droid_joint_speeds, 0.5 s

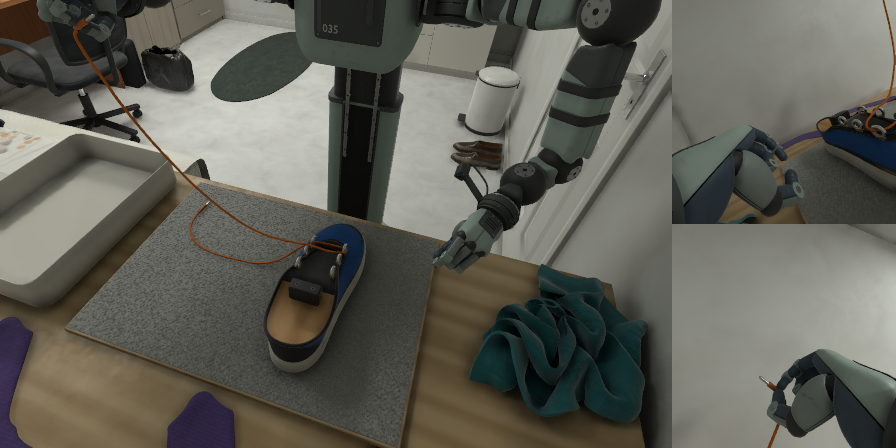R joints 123 59 63 121 6 51 -33, 604 -170 428, 78 46 -42, 60 -42 68, 0, tips 15 30 91, 16 44 92, 5 37 57, -8 35 51. L joints 112 41 -11 104 -68 17 -54, 521 268 113, 40 -55 -73, -86 4 -51, 7, tips 14 -25 90, 15 -53 92, 6 -36 62, -8 -34 56. Torso joints 742. Base. Camera 939 224 582, -68 -19 -71, -30 95 3

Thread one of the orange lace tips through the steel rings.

[-0.23, -0.11, -0.13, 0.00, 0.09, -0.20, 0.09, 0.99, 0.000, 0.000, 0.000, 0.000, 0.000, 0.000, 0.000, 0.000, 0.000, 0.000, 0.000, 0.000, 0.19, -0.25, 0.06, 0.24, 0.25, 0.27, 0.03, 0.91, 0.000, 0.000, 0.000, 0.000, 0.000, 0.000, 0.000, 0.000, 0.000, 0.000, 0.000, 0.000, 0.000, 0.000, 0.000, 0.000]
